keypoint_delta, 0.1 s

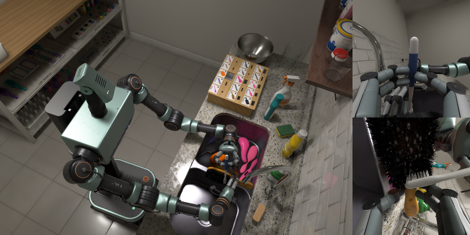R 335 1204 419, 50 37 78, 15 -93 35, 21, tips 0 -21 145, 12 19 146, -12 14 146. L 275 1082 444, -25 -27 -93, -96 19 20, 7, tips 0 14 129, 12 -10 131, -12 -10 131. Base. Camera 2193, 3 84 55, 100 -4 0

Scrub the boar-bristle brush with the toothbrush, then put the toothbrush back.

R498499500503486505498513495t500529486i500477490m500474487 L476492511507500497494503500t500485488i500511495m500511493 B500500500
